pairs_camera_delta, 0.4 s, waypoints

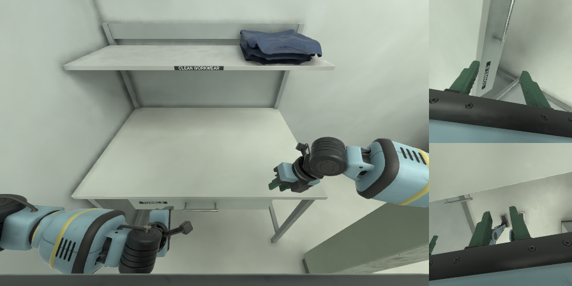R 215 150 529, -25 57 78, 97 18 18, 31. L -154 267 530, 0 20 98, 2 98 -20, 70. Base. Head 0 43. Camera 1415, 0 -73 -68

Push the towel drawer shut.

R: position x=+0 y=+0 z=+0 | L: position x=-11 y=-4 z=-9 rotation rx=+0.0 ry=-0.1 rz=+0.0 | base forward=+0 left=+0 turn_left=+0.0
